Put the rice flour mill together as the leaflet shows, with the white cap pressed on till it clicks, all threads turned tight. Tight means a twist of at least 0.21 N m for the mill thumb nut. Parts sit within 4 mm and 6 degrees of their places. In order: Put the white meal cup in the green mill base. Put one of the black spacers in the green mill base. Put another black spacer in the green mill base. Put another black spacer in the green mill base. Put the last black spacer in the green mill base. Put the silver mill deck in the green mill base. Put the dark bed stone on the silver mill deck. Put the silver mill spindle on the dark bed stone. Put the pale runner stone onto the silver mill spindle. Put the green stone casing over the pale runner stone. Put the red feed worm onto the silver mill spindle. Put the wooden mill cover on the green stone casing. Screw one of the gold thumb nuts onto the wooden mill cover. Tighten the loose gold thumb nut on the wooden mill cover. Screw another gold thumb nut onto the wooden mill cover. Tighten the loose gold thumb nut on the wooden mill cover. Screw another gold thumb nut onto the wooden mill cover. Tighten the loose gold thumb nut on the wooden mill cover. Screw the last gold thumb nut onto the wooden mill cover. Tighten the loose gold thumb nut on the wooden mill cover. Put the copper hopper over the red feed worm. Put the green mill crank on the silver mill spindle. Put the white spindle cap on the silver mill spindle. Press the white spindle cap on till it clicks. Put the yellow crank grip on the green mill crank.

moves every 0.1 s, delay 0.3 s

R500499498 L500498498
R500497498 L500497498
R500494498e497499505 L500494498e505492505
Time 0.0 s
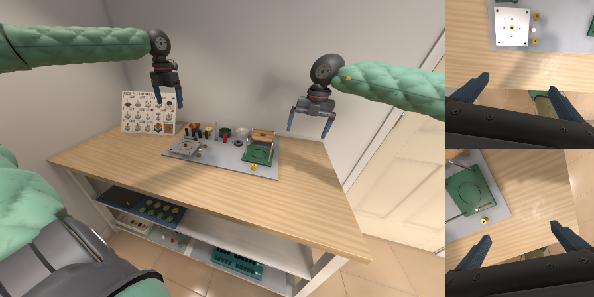C534 R580570378500600500588500452110e661533283 L443553409500600500588500452110e346504327 E529534

R501490499e497494505 L500490498e505487505
R501486498e497490505 L501486498e505483505
R500483498e497487505 L501482498e506480505
R500479498e496483505 L500478498e506477505
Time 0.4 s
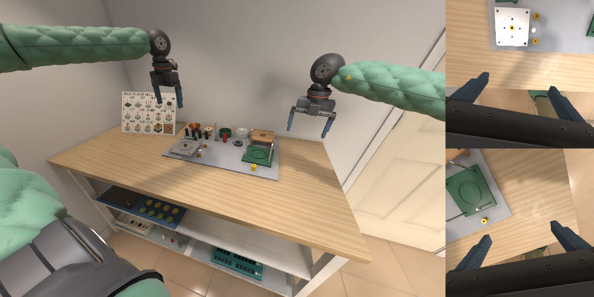C534 R580570378500600500588500452110e661534283 L443553409500600500588500452110e346504326 E529534

R500476498e496481505 L500475498e506475504
R500474498e496481505 L500473498e506474504
R501477499e496483505 L500476498e506476505
R501479499e497484505 L500480498e505477505
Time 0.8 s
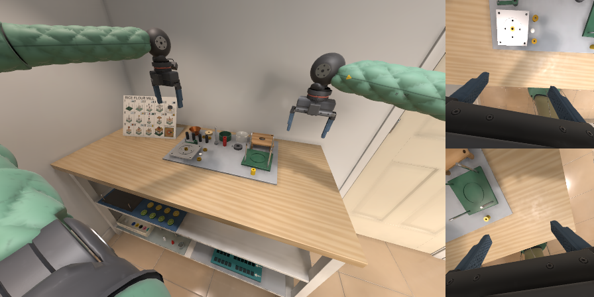C534 R580569378500600500588500452110e661533282 L443551409500600500588500452110e346503326 E529534

R500479499e497484505 L500480498e505477505
R500479498e497483505 L500478498e505476505
R501479498e497483505 L500478498e506476505
R501479498e497483505 L501478498e506476505
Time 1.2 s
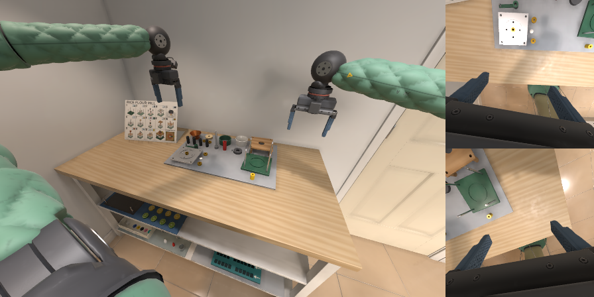C534 R580568378500600500588500452110e661533282 L443551409500600500588500452110e346503326 E529534

R500480498e497484505 L501480498e506477506
R500478498e497483505 L500478498e505476505
R500479498e497483505 L500479498e505476505
R500478498e496482505 L500478498e506476505
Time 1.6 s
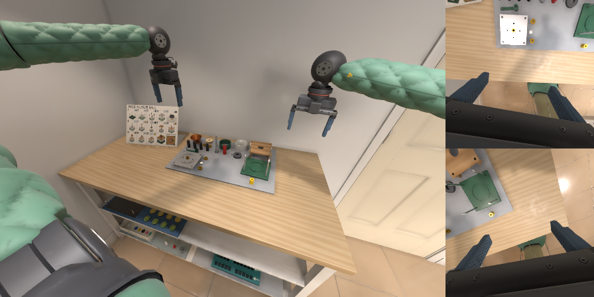C534 R580568378500600500588500452110e661533282 L443551409500600500588500452110e347503326 E529534

R501480498e496484505 L500480497e506478505
R501480499e496485505 L500479497e506477505
R501480498e497485506 L500480498e506477506
R500478498e496483506 L500478498e506476506
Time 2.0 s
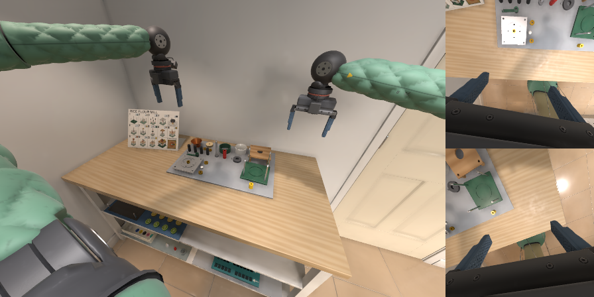C534 R580568378500600500588500452110e661532282 L443550409500600500588500452110e346503326 E529534

R500478498e496482505 L501478498e506475506
R500480498e496483505 L500479498e506476506
R501480498e496483505 L500479498e506476505
R501479498e496484506 L500479498e506476505
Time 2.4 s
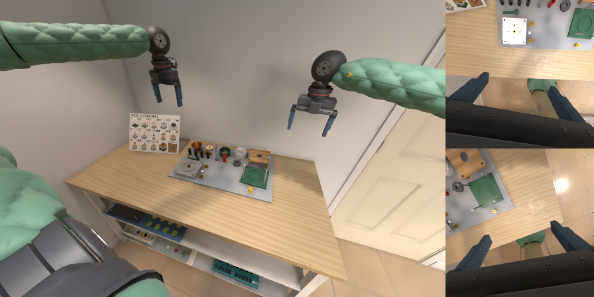C534 R580568378500600500588500452110e661532282 L443551409500600500588500452110e346503326 E529534

R500479498e496484506 L500478497e506476506
R500479498e496483506 L500478497e506476506
R500479498e496483506 L501479498e506476506
R501478498e496483506 L501479498e506475506
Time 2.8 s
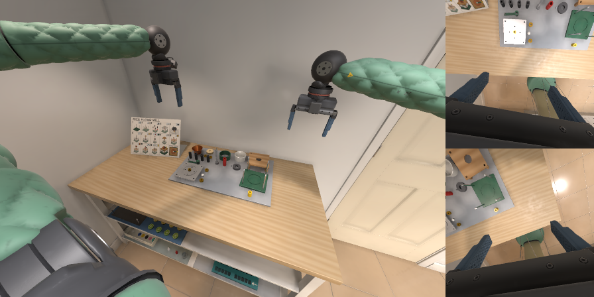C534 R580568377500600500588500452110e661533282 L443551409500600500588500452110e346503326 E529534

R501478498e496482506 L500477498e506474505
R500477498e496481506 L500476498e506474505
R500479498e496483506 L500478497e506475506
R500478498e496482506 L500478497e506474506
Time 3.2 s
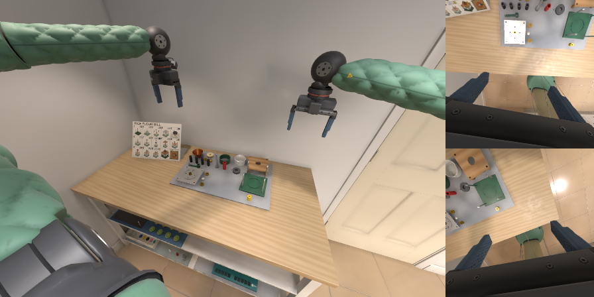C534 R580568377500600500588500452110e661533282 L443551409500600500588500452110e346503325 E529534

R501481498e497483506 L500481497e506475506
R501485498e497486506 L500485498e506479507
R501489498e496491506 L500489498e506484506
R500493499 L501492498
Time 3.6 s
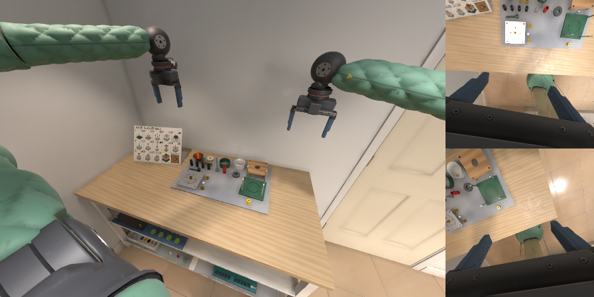C534 R580569377500600500588500452110e661533282 L443552409500600500588500452110e346504326 E529534

hold
hold
hold
R501497497
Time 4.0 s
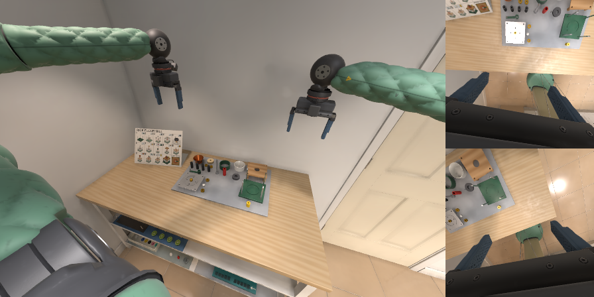C534 R580570378500600500588500452110e661533282 L443552409500600500588500452110e346504326 E529534

hold
B500501501
B501504504
L499498498 B503510509
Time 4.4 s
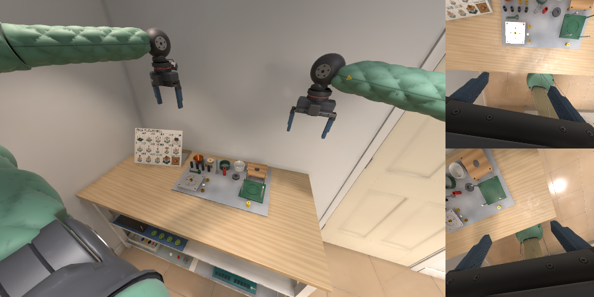C534 R580569377500600500588500452110e661533281 L443552409500600500588500452110e346504325 E529534

R498499500 B504516514
B506521519
B507526524
B508532530
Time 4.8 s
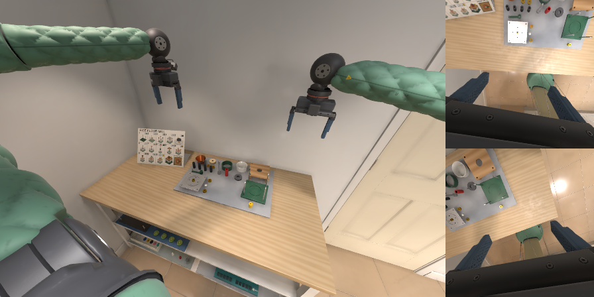C534 R579569378500600500588500452110e659533284 L442552409500600500588500452110e344505327 E529534

B509536533
B510539536
B510541539
B511544542
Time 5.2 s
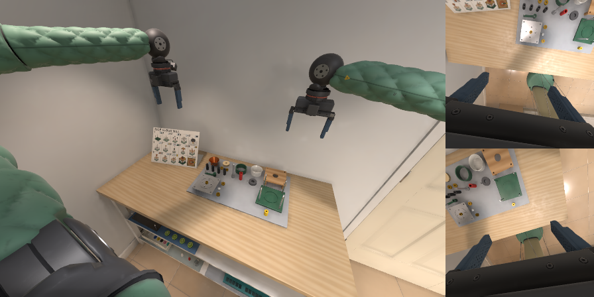C534 R579570378500600500588500452110e660533283 L442552409500600500588500452110e345505326 E529534

B511547544
B511547543
B512548544
B511547543
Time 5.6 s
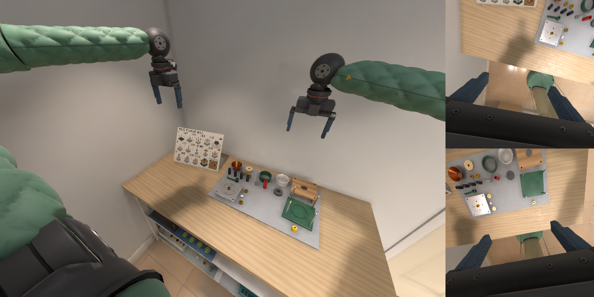C534 R579569377500600500588500452110e660533282 L442552409500600500588500452110e345504325 E529534

B511546542
B511543540
B510539537
B509537535
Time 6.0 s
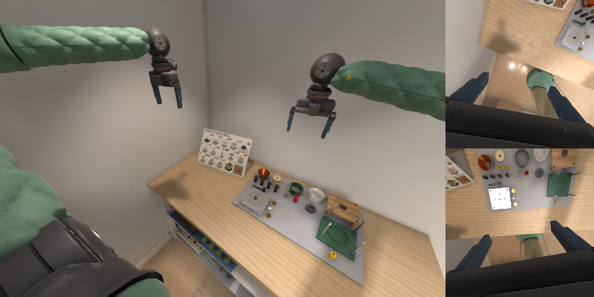C534 R580570377500600500588500452110e661533281 L443552408500600500588500452110e346504325 E529534

B508533530
B507528526
B506522521
B504517516
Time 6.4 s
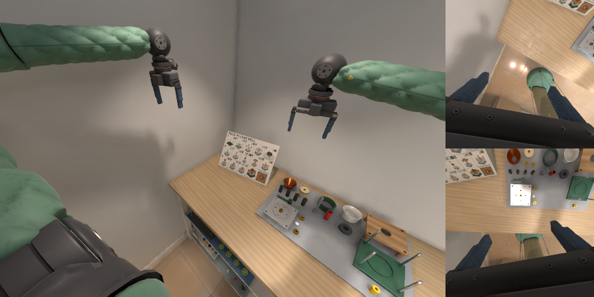C534 R580569377500600500588500452110e662533280 L443552408500600500588500452110e347504325 E529534

B503512511
B502506505
hold
hold
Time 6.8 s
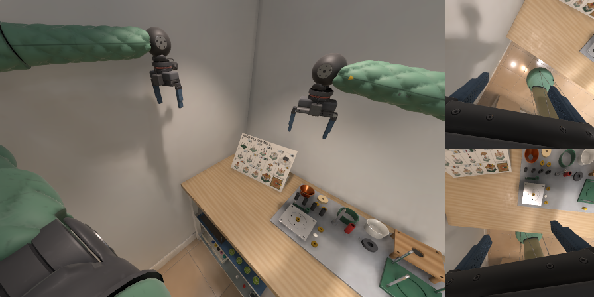C534 R581569377500600500588500452110e663533280 L444552408500600500588500452110e347503324 E529534

hold
hold
hold
R498499499 E496501
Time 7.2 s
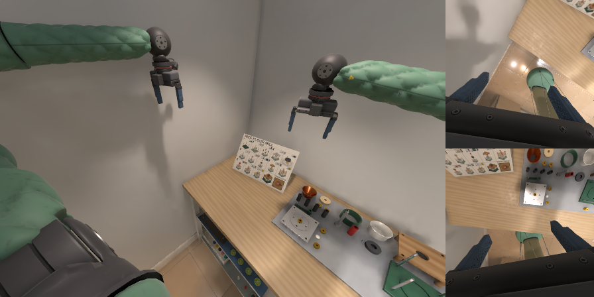C534 R580569377500600500588500452110e661533281 L443552408500600500588500452110e346503326 E529534

E478504
E448510
R503498497 E415517
E386523
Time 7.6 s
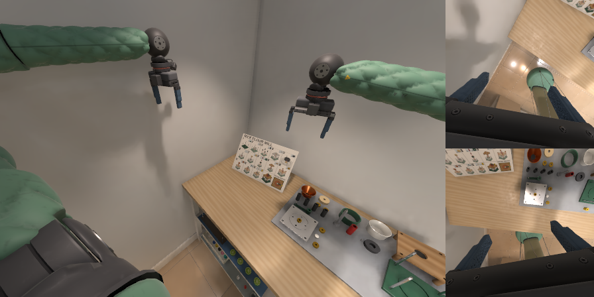C535 R576569379500600500589500454110e660533286 L438552407500600500589500455110e344504321 E527534

E368527
E364528
E377525
E403520
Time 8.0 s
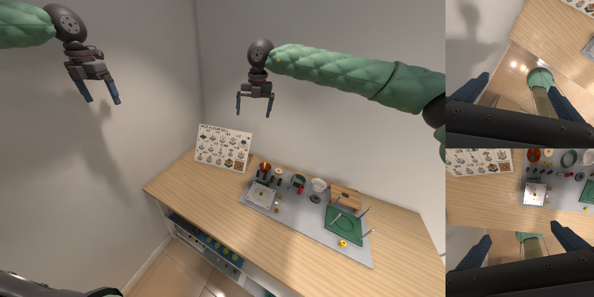C539 R506567397500600500600500496110e621531347 L369550365500600500600500496110e318502247 E503539

E439512
hold
hold
hold
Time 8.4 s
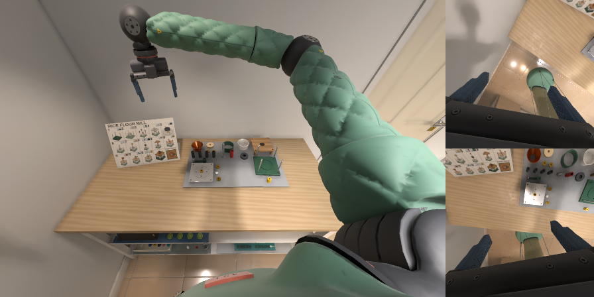C545 R429565382500600500591500541110e555529389 L321548292500600500591500541110e330500165 E476544

hold
hold
hold
R511504508500504500500
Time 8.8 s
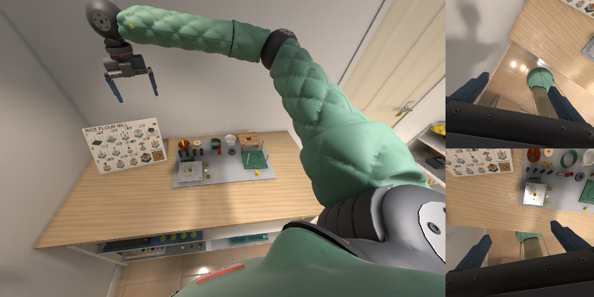C545 R423565379500600500589500545110e548529391 L319548285500600500589500545110e332500158 E474545

R522511519500508500500
R530521526500511500500
R532529528500512500496
R533533528500512500500
R531534527500511500500
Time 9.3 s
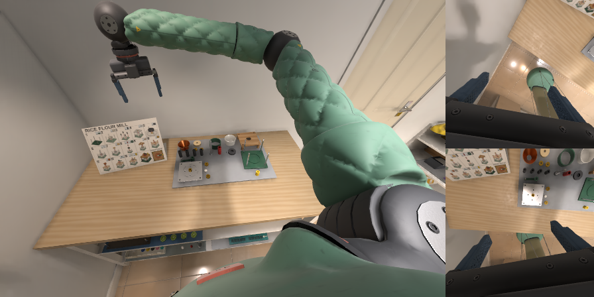C545 R429569385500600500593500537110e557533393 L319548285500600500589500545110e333500158 E474545

R530534526501511500500e522518500
R529535526501512500500e523517499
R530535526500512500500e520520499
R531536526500511500500e521520498
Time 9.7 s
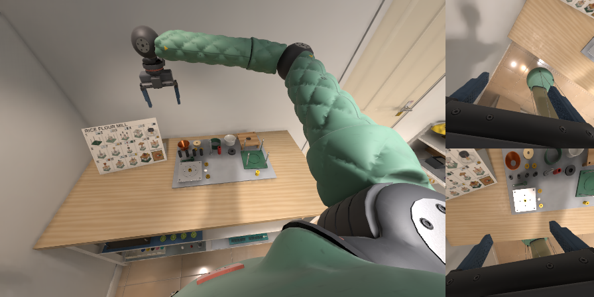C545 R442584397500600500598500520106e570541392 L319548285500600500589500545110e331500157 E474545

R531535527500511501500
R531537527500511500500
R530535526501511500500
R530536526501511500500
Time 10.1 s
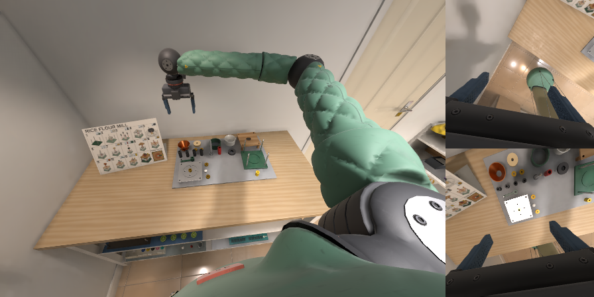C545 R454601410500600500600500503106e582549391 L319548284500600500589500545110e332500158 E474545

R529535526500511500500
R529537526500511500500
R529536525501511500500e508516497
R531537526501511500500e508513497
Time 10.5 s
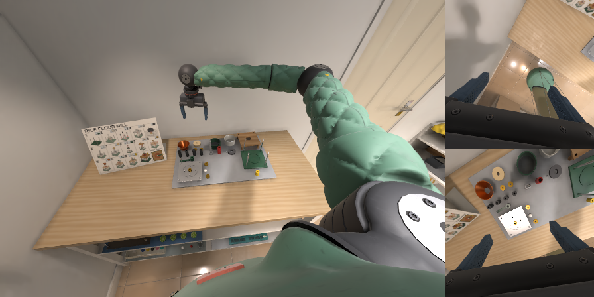C545 R467617422500600500599500485106e591556389 L319548284500600500589500545110e331500157 E474545

R530536526500511501500
R530537526500511500500
R529536526501511500500
R529537526501511500500
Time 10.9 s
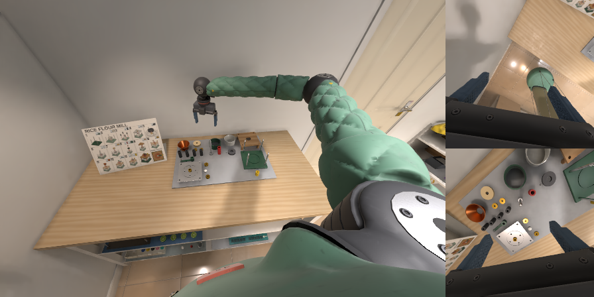C545 R479634433500600500595500469106e597562387 L318548284500600500589500545110e331500157 E474545

R530537526500511500500
R530537526500511500500
R528536525501511501500
R528536525501511500500
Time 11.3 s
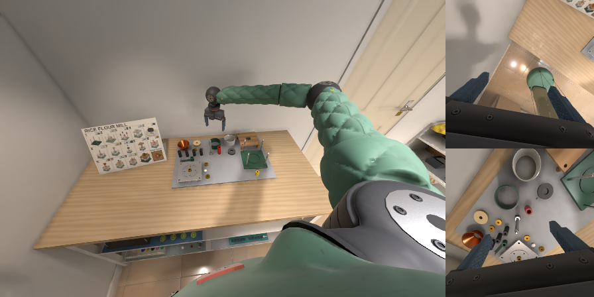C545 R491651445501600500588499453106e600569385 L318548284500600500589500545110e331500157 E474545

R530538526501511500500
R529537526501510500500e488517501
R527533523500509500500e487516501
R522527518500508500500e485516502
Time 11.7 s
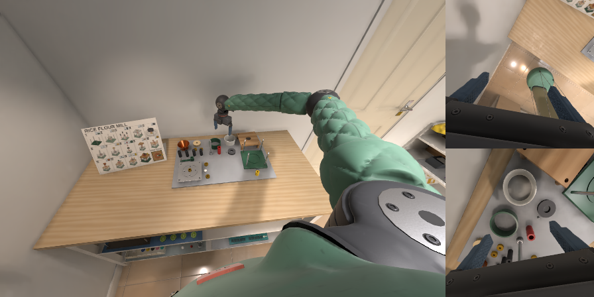C545 R503667457500600500579500439106e601576384 L318548284500600500589500545110e331500157 E474545

R513516510501505500500
hold
R501499499
R501498499
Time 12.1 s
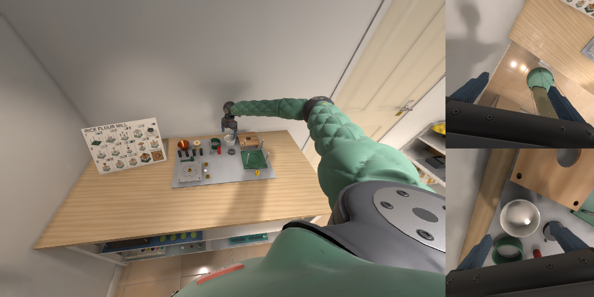C545 R513682466500600500571499429106e599581383 L318548284500600500589500545110e331500157 E474545

hold
hold
R501498499
hold
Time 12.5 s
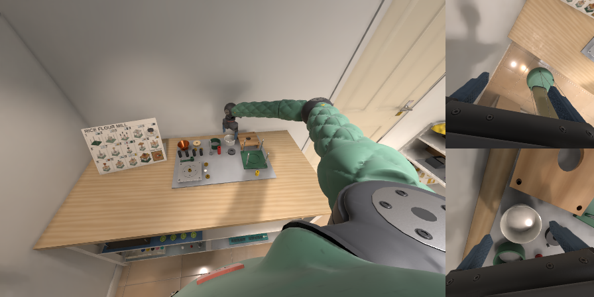C545 R513682467500600500570500429106e599581383 L318548284500600500589500545110e331501157 E474545

hold
hold
R502509498
R503519498500500501500
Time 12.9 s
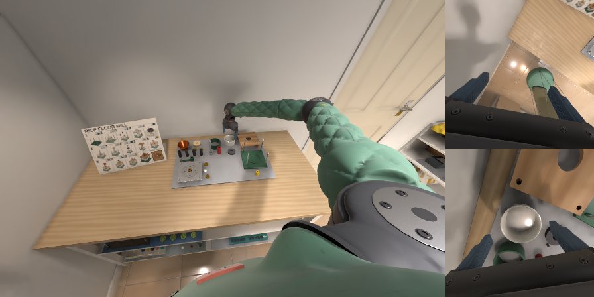C545 R513682466500600500570500429106e599581383 L318548284500600500589500545110e331500157 E474545

R502522498
R501518499
R501513499
R502506500
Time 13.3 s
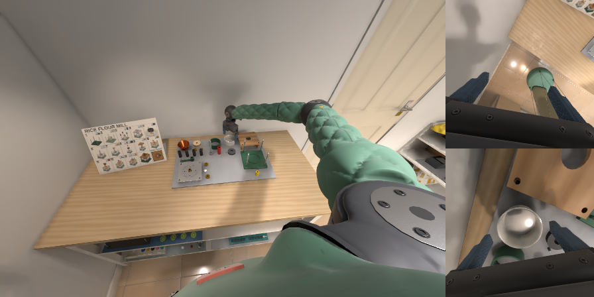C545 R514688466500600500570500429106e598585383 L318548284500600500589500545110e331500157 E474545

R501501499500500500500
hold
R501498499500500500460
R502499499500500500460
